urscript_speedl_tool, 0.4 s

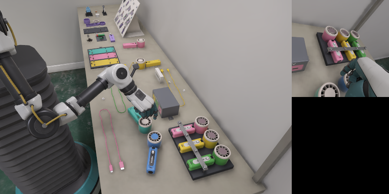R 9 625 603, 5 100 8, 88 0 -47, 49, tips 15 3 125, 15 90 126, 6 44 74, -10 40 66, -21 40 60. Base. Camera 729, 1 66 75, 100 -1 0

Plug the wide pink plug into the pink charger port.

speedl(in_tool([0.001, 0.001, -0.002, 0.04, 0.05, -0.38]), a=5)
rq_move(180)
set_thumb([0.002, 0.031, -0.046])
set_index([0.003, -0.042, -0.045])
set_middle([0.000, 0.000, 0.000])
set_ring([0.000, 0.000, 0.000])
set_little([0.000, 0.000, 0.000])
set_base([0.000, 0.000, 0.000])
